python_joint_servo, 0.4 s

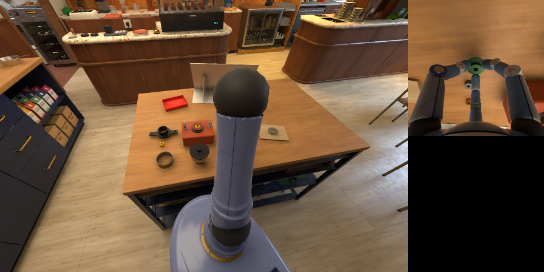R joints 21 17 -27 118 11 47 -92, 333 -268 48, 0 1 -100, 80 60 1, 24, tips 0 -19 146, 18 11 147, -18 10 147. Torso joints 462. Base. Head -30 48. Camera 8 111 645, 58 -34 -74, -50 -86 0
arm.servo_j([0.363, 0.297, -0.478, 2.065, 0.195, 0.824, -1.603])
arm.gripper.move(0.024)
arm.move_thumb(0.000, -0.019, 0.146)
arm.move_index(0.018, 0.011, 0.147)
arm.move_middle(-0.018, 0.010, 0.147)
torso.move(0.462)
base.move(0.000, 0.000, 0.000)
head.move(-0.528, 0.835)

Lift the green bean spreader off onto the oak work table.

arm.servo_j([0.393, 0.354, -0.456, 2.101, 0.234, 0.733, -1.646])
arm.gripper.move(0.010)
arm.move_thumb(0.000, -0.005, 0.139)
arm.move_index(-0.002, -0.001, 0.135)
arm.move_middle(0.003, -0.002, 0.135)
